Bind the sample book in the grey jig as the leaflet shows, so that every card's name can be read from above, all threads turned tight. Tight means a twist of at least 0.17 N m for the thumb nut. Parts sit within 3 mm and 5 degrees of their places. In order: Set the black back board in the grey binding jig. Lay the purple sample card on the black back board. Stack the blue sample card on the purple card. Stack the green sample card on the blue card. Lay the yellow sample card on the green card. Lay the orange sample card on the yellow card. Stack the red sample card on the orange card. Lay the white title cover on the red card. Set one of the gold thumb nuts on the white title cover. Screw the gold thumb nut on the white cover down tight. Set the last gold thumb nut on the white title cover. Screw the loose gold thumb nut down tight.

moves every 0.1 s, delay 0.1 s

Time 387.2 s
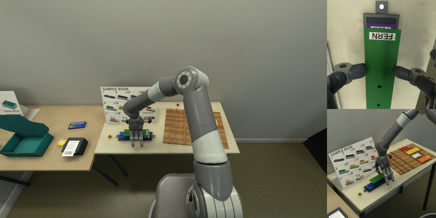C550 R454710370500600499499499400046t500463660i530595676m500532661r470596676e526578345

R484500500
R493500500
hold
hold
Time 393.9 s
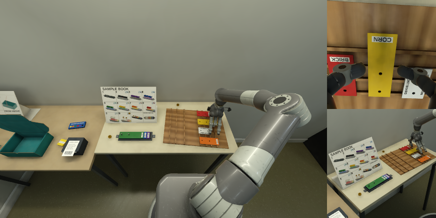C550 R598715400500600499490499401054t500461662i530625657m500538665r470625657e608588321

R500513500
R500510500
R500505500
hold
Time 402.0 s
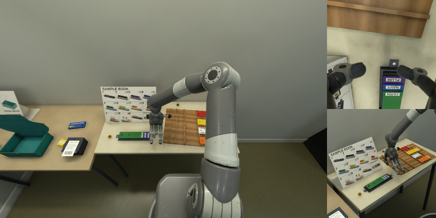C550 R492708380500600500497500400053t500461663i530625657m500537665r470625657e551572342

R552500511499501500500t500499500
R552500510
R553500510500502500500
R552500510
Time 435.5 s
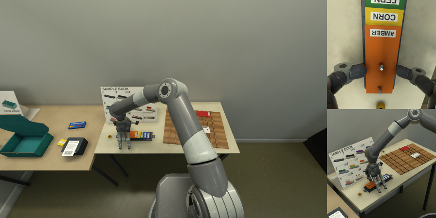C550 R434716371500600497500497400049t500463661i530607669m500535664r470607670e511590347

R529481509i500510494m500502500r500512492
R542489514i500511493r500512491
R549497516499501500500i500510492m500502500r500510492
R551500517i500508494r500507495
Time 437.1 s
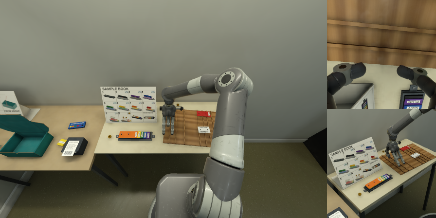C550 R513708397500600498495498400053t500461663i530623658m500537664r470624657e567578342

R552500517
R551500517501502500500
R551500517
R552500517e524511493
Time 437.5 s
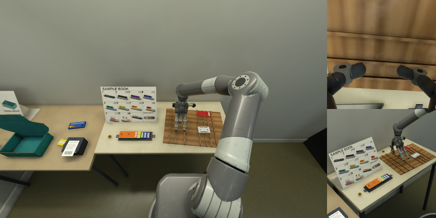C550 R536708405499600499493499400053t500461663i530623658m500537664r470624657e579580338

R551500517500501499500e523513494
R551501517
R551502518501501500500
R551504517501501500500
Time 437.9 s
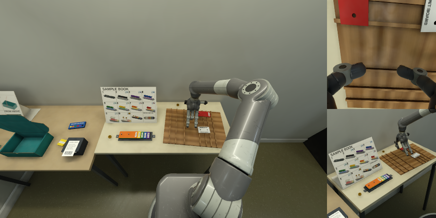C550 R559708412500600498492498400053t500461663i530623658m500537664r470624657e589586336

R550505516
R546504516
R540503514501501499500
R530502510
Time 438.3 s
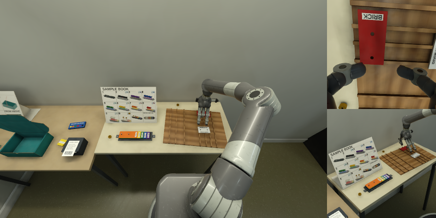C550 R581710419499600499491499400053t500461663i530623658m500537664r470624657e595594334

R521501506
R510500503
hold
hold
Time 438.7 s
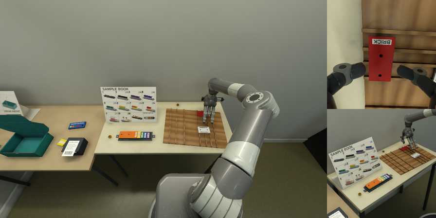C550 R590711422500600499490499400053t500461663i530623658m500537664r470624657e597598334

hold
R500509500
R500518500
R499521500
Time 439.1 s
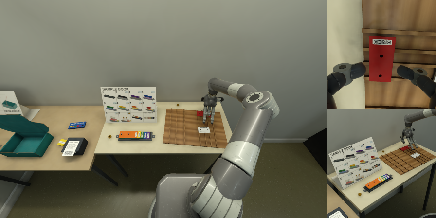C550 R590712423500600500490500400053t500461663i530623658m500537664r470624657e597599335

R499518501
R500513500
R500510500
hold
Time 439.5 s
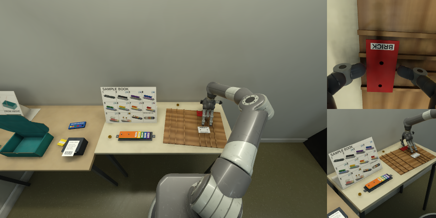C550 R590720422500600499490499400053t500461663i530623658m500537664r470624657e597604336

hold
hold
hold
Rt500502497i500501499m500496496
Rt500505495m500495495
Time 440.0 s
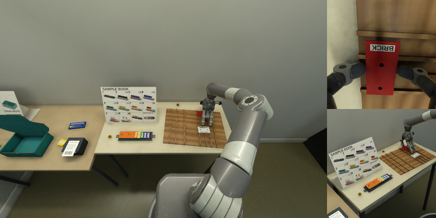C550 R590721423500600500490500400053t500461663i530623658m500537664r470624657e597604337

Rt500504496m500496497
Rm500497499
Rt500500501m500499500
Rt500499503i500501499m500496498r500499501
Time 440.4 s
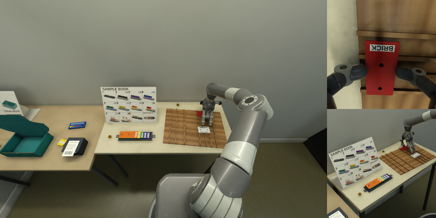C550 R590721423500600500490500400046t500464658i530623659m500533660r470624657e597604337

Rt500502502i500498502m500493497r500496504
Rt500504501i500494505m500492497r500493506
Ri500491507r500492506
Rt500505498i500491507m500492498r500492506
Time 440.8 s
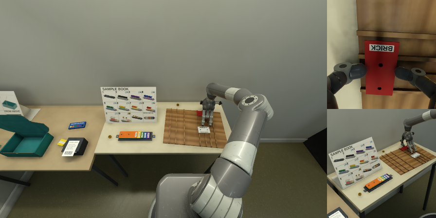C550 R590721423500600500490500400046t500463661i530619662m500532660r470621660e597604337

Rt500505497i500494504r500492506
Ri500497502r500492505
Ri500497502r500492505
Ri500495503r500492505
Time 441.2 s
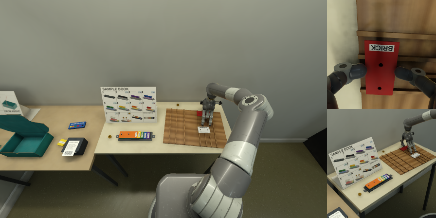C550 R590721423500600500490500400046t500463660i530611668m500532660r470611667e597604337

Rr500492505
R499499500r500492504
R499496500i500494503r500492504
R500493501
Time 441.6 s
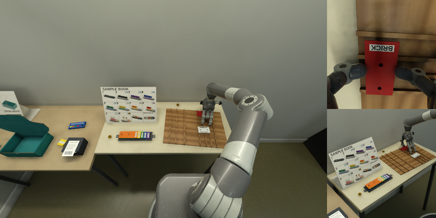C550 R590721422500600499491499400046t500463660i530608670m500532660r470602673e596604337

R500486501i500494503r500496502
R499479500i500493503
R490474496
R479473492i500494503
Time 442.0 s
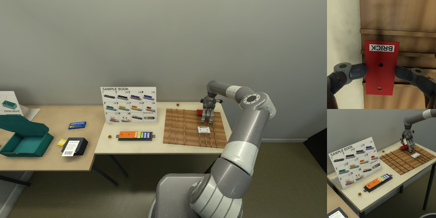C550 R590715423500600500490500400046t500463660i530601673m500532660r470596676e597600335

R464483488e495479496
R453494484499499500500
R449500483
R448499483
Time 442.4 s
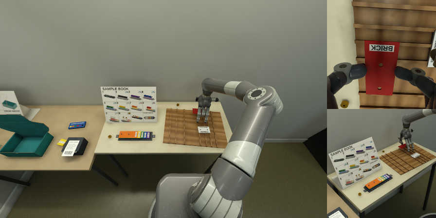C550 R575707418500600500491500400046t500463660i530595676m500532660r470595676e594590334

R448500482500499501500
R449500483
R449500483499499500500
R448500483499499500500
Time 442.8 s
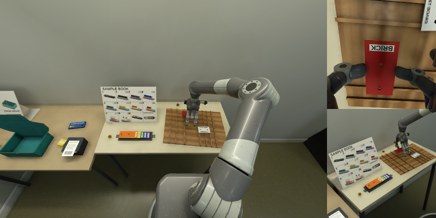C550 R552707410500600500492500400046t500463660i530595676m500532660r470595676e586583336

R447500482e478493508
R448499482500498501500
R448500483
R448500483499499500500
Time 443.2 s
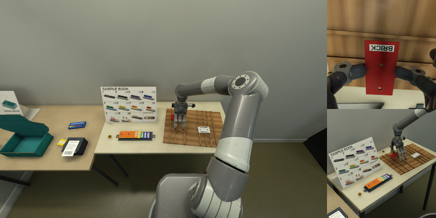C550 R529707402500600500493500400046t500463660i530595676m500532660r470595676e576578339

R448500483499499500500
R448499483500498500500
R449500482
R449500482500499501500e471501507
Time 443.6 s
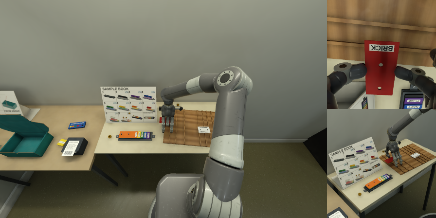C550 R506707395500600499495499400046t500463660i530595676m500532660r470595676e562576343

R449500483e471502506
R449500483500499500500e467502505
R448499482500498500500
R447500482
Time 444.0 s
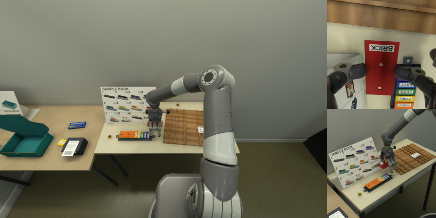C550 R484708388500600499496499400046t500463660i530595676m500532660r470595676e547576345

R448500483
R449501483500499501500
R449502483
R450504483500499500500
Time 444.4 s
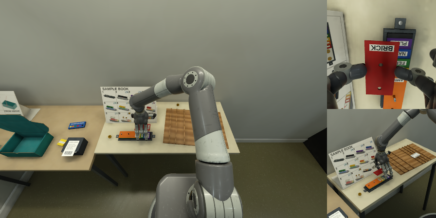C550 R461708380500600499498499400046t500463660i530595676m500532660r470595676e531578346

R453505484t500506497m500493498e466514500
R458504486
R468502489
R477501492
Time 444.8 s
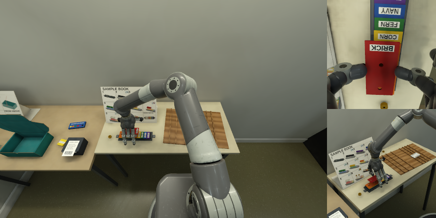C550 R440710373500600499499499400046t500463660i530595676m500533661r470595676e516584346

R488501496
hold
hold
hold
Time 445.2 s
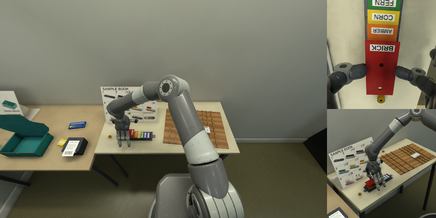C550 R434710371500600499499499400046t500464659i530595676m500533661r470595676e511586345

R500502500
R500505500499500500500
R500507500
R500507501
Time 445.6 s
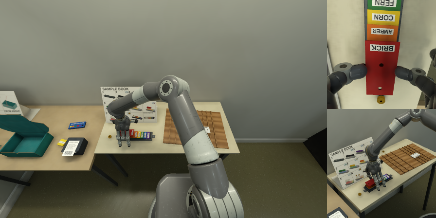C550 R434711371500600499499499400046t500464659i530595676m500533661r470595676e511586346

R500507500
R501508500
R501508500
R500507500
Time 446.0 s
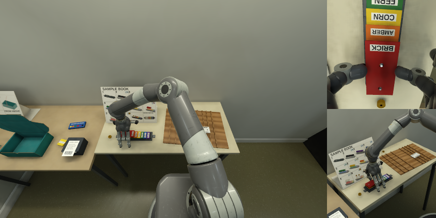C550 R434715371500600498499498400046t500464659i530595676m500533661r470595676e510589346

hold
R500501500
hold
hold
Rt500502499m500496499
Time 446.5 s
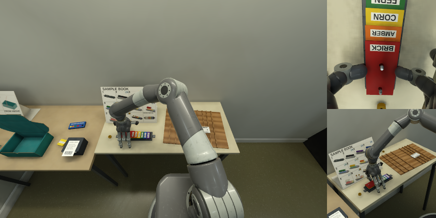C550 R434717371500600498499498400046t500464659i530595676m500533661r470595676e510590346

Rt500499500m500499500
Rt500499502m500502503
Rt500498503
Ri500509496m500502503r500508496
Ri500517491m500502501r500518490
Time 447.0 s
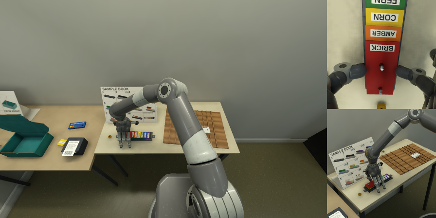C550 R434717371500600498499498400050t500462661i530595676m500535664r470596676e510590346

R500495499t500499500i500518489r500520488
R500486499i500514490r500518488
R508480501i500513490m500501500r500512491
R523480502t500499500i500510492r500508494
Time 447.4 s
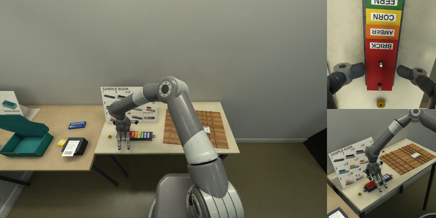C550 R434713371500600498499498400052t500461662i530615664m500537664r470618662e510588346

R538487503i500507494r500504496
R548494504r500502498
R552499505r500502498e540487501
R553500505r500503497e540489500
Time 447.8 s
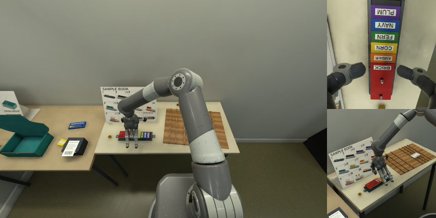C550 R451708372500600499499499400053t500460662i530624657m500537664r470621660e522579345

R554500504r500505496e539488498
R554499504e538488496
R554500504500501499500r500503497e537489494
R554500504
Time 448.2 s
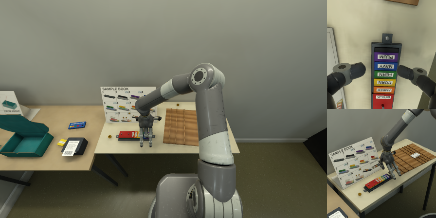C550 R475708374500600499499499400054t500460662i530624657m500537664r470625657e540573344

R554500504
R554500504499501500500
R554500504
R554500505
